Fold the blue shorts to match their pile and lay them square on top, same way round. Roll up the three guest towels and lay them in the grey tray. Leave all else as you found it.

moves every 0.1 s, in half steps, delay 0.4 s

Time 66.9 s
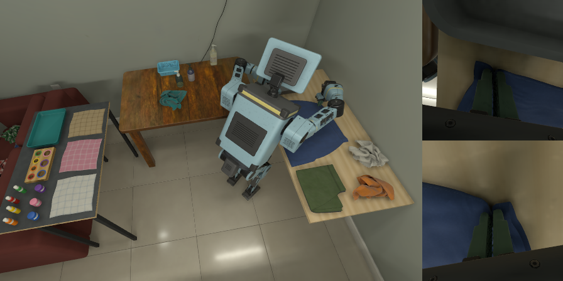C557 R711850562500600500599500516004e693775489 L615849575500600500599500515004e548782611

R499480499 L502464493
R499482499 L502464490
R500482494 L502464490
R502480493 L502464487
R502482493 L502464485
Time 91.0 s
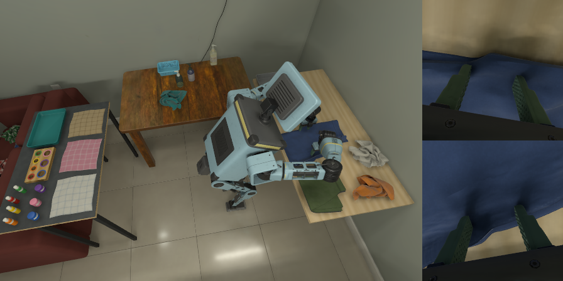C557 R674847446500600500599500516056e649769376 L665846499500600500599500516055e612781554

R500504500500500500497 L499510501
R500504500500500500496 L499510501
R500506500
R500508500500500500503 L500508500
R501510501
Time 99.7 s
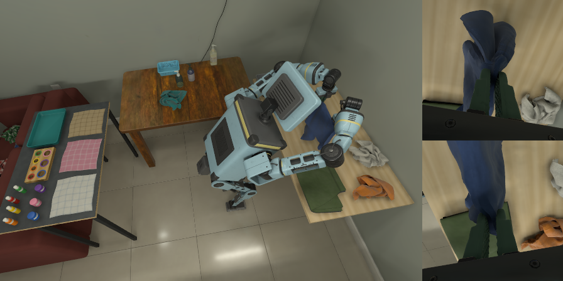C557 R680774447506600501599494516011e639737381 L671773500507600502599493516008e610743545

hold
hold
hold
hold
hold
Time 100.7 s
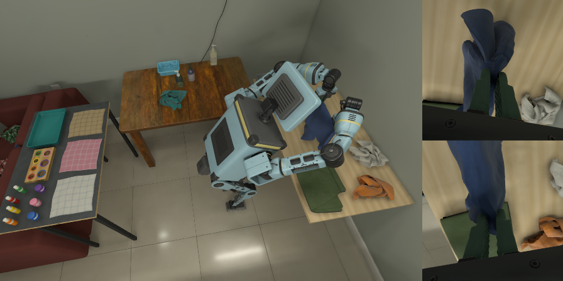C557 R680774447506600501599494516011e639737381 L671773500507600502599493516008e610743545

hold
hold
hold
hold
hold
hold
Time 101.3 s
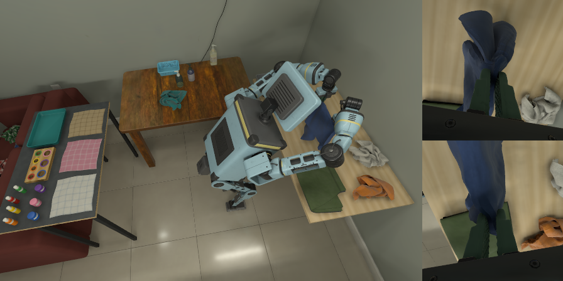C557 R680774447506600501599494516011e639737381 L671773500507600502599493516008e610743545

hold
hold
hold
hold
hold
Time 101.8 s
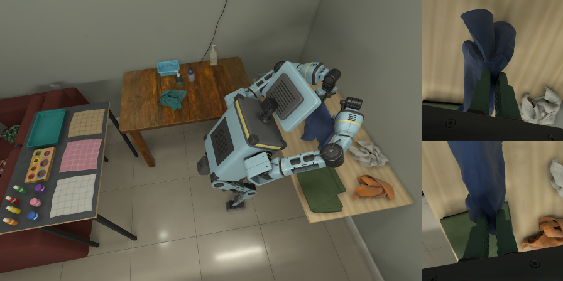C557 R680774447506600501599494516011e639737381 L671773500507600502599493516008e610743545

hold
B499498500
B498494500
R499500499501500499500 B496490500
B495487500
B493483500
B492480500
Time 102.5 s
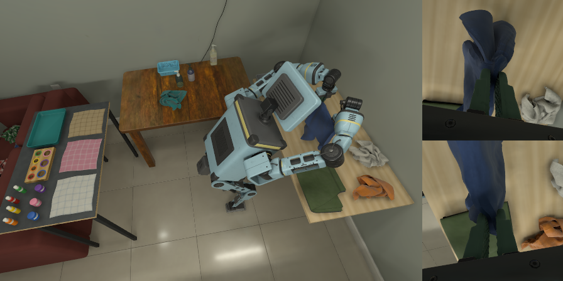C557 R679774447506600501599494516011e639737380 L671774500507600502599493516008e610743545

B491477500
B489474499
B488471499
B487469500
B487467500
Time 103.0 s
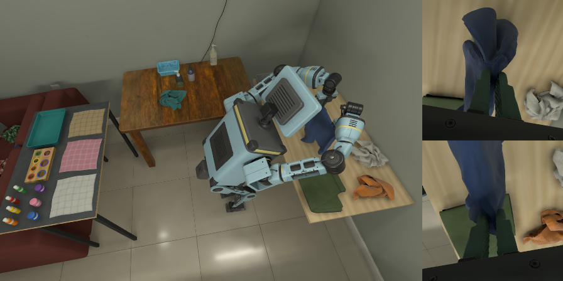C557 R677774437506600502599494516011e637737372 L669773490507600502599493516008e608743536

B486465500
B486464499
B485463499
L499498499 B485463500
B484462500
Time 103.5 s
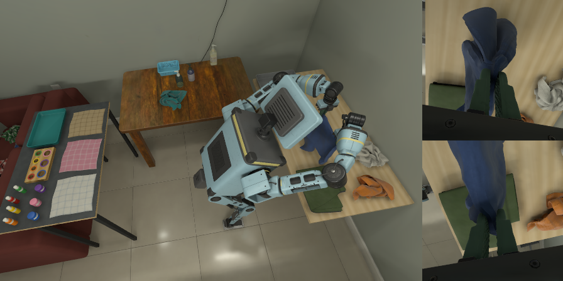C557 R674774419506600502599494516011e634737354 L665773472507600502599493516008e605743519

B484462499
B485462499
B486464500
B486465500
B486467500
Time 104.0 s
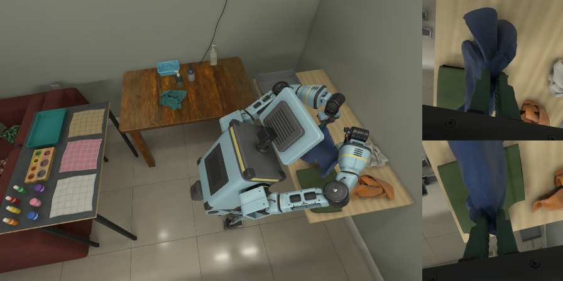C557 R669774397506600502599494516011e629737332 L660773450507600502599493515008e600743497

B487468500
B488470499
B489473499
B490476500
B492479500
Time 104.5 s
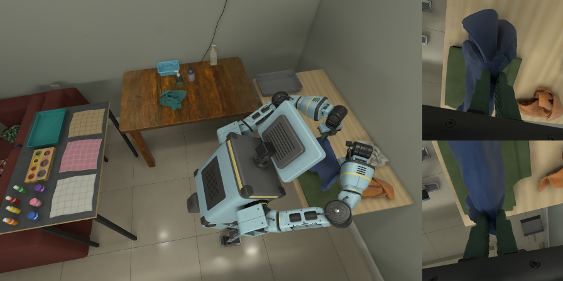C557 R664774374506600502599494516011e623737308 L655773427507600502599493515008e595743472

B493483500
B494486500
B496489500
B497493500
hold
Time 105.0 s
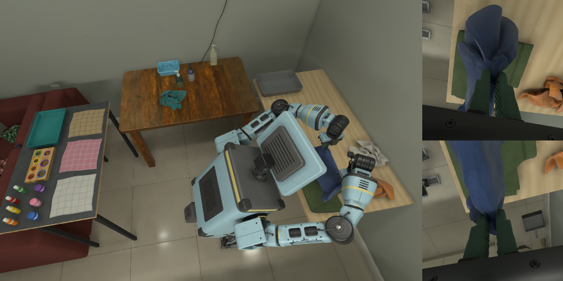C557 R661774360506600502599494515011e620737294 L653773413507600502599493515008e592743459

hold
hold
hold
hold
hold
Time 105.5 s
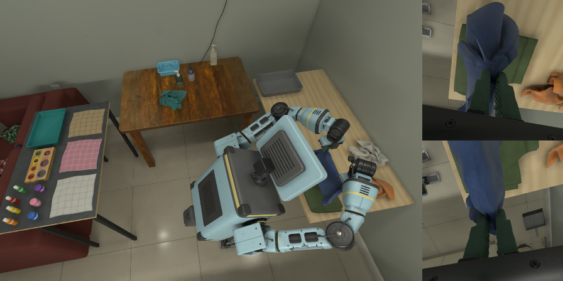C557 R660774357506600502599494515011e620737290 L652773410507600502599493515008e591743455

hold
hold
hold
hold
hold
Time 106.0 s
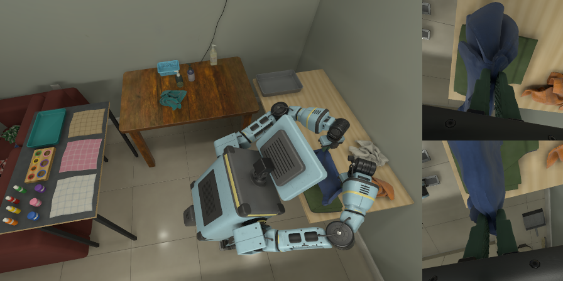C557 R660774357506600502599494515011e620737291 L652773410507600502599493515008e592743455

hold
hold
hold
hold
hold
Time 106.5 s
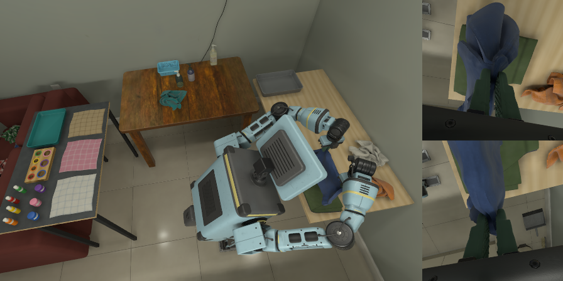C557 R660774357506600502599494515011e620737291 L652773410507600502599493515008e591743455

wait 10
R514498501500500497500 L514498501500500497500
R530498503502500493500 L530496503502500493500
R537498502501500492500 L535498504501500492500
R535498501501500492500 L535498504501500492500
R534496502502500490500 L534496505502500490500
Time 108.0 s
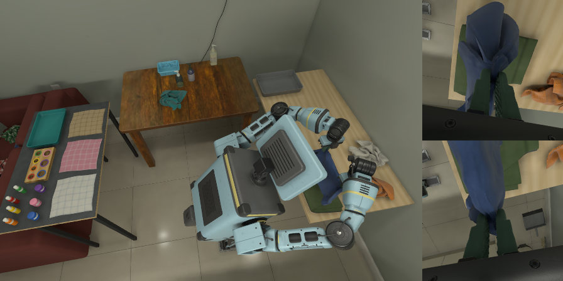C557 R660774357506600502599494515011e620737291 L652773410507600502599493515008e591743455

R534496502502500490500 L534496505502500490500
R534496502501500492500 L532496503502500493500
R535498504501500492500 L535496504502500493500
R535498504502500490500 L535496504501500492500
R534496502502500490500 L535496504502500490500
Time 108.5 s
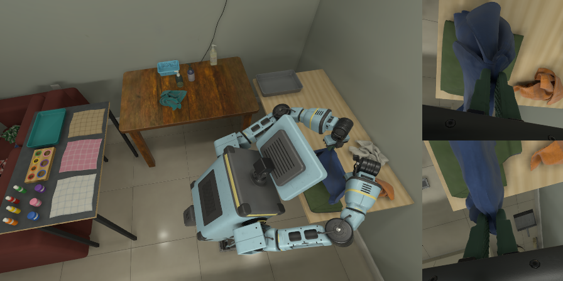C557 R669773358513599503598486515011e620737294 L661773411514599503598486515008e594743452

R534496502501500492500 L532494503502498490500
R534498502501500492500 L532494503502498490500
R534498502502500493500 L534496505501500492500e503492482
R534496502502500493500 L535496504501500492500e506496479
R534496502502500490500 L534494505502500490500e508500479
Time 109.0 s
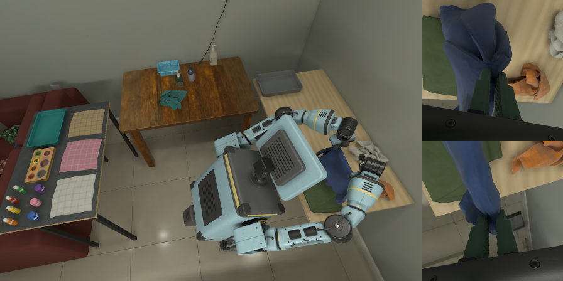C557 R679773359522598504596478515011e621738298 L671772412521598504597478515008e596744447

R532496503502500490500 L534496505502500490500
R534496502501500492500 L534494505502500490500
R534496502501500492500 L535496504501500492500
R534496502501500492500 L535496504502500493500
R534498502502500490500 L532496503503500492500
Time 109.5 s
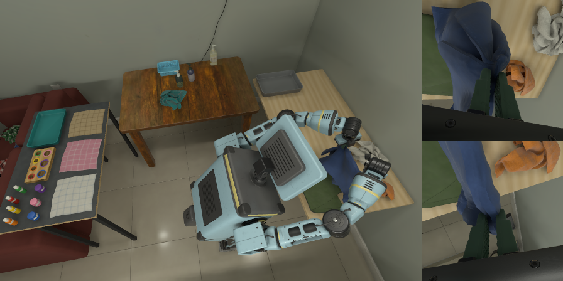C557 R688772360529596506594471515011e621740303 L680771413529596506594471515008e598743441

R534502502502502490500 L531502505502500490500
R531508505502500490500 L532508506502500490500
R531510505501500492500 L531510505502500490500
R532512503501500492500 L531510505502500490500
R531512505502500490500 L529508506502500490500
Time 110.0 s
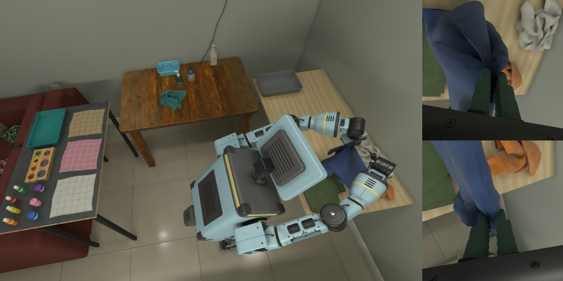C557 R698771361536593507592463515011e621742309 L690771414536593507592463514008e600745433

R530510503502500490500 L529510506502500490500
R530510503502500490500 L531510505502498490500
R527510503501502492500 L528510505502500490500
R514512501499502493500 L513510502502500493500
R496516501 L494514500
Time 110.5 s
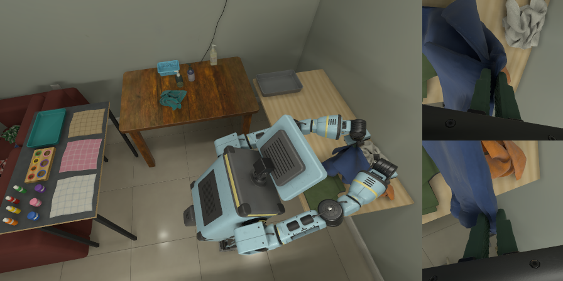C557 R707774362544590509588455514011e621746315 L698773415544590508589455513008e603748428

R485518498500500497500 L485516498500500497500
R483518496 L483518496
R483518496501500499500 L485518498e491496538
R485518498 L486518499
R480518496501498499500 L482518497500500497500
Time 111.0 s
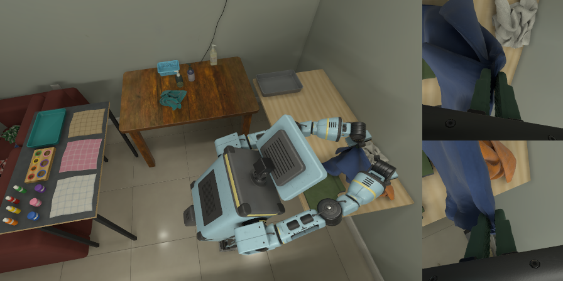C557 R711778363549586509585450513009e622749315 L703777416549586510585450513008e603750429

R475520496500498497500 L475522496502500496500
R473520497500500497500 L473522497500500497500
R473520497500502497500e496488469 L473520497500500497500
R475522496500500497500 L475520496500500497500
R475520496500500497500 L475520496500500497500
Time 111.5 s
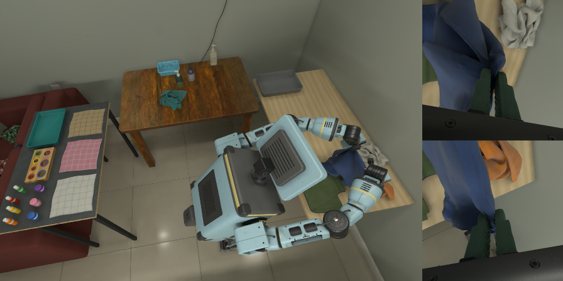C557 R706784362551585510584448513009e624747300 L697783415551585510584448513008e600751443

R475520496502500496500 L475522496500500497500
R476520497 L476520497500500497500
R487512498 L486510499500500497500
hold
R500500500
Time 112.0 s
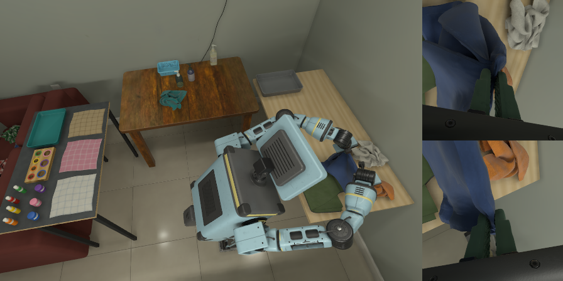C557 R699789361554584510583445513009e624745293 L691788414553584511583446513008e598752451

hold
hold
hold
hold
L500500500
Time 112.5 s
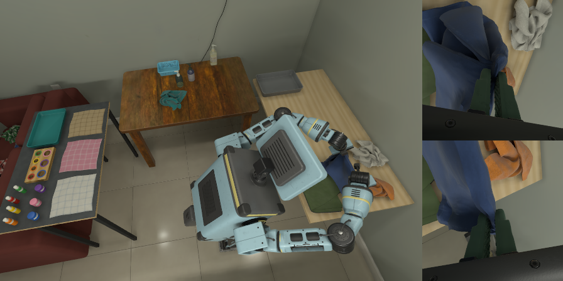C557 R696792361555583511582444513009e624745290 L688791414555583511582444513008e596752454

hold
hold
hold
hold
hold
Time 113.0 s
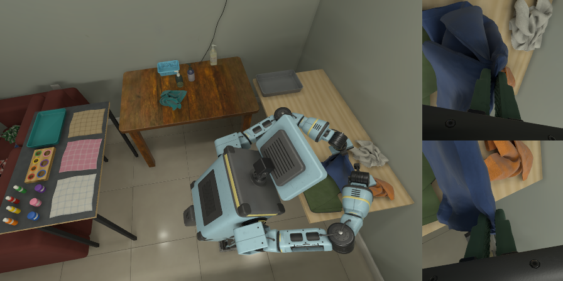C557 R696792361555583511582444513009e624745290 L688791414555583511582444513008e596752454

hold
hold
hold
hold
hold
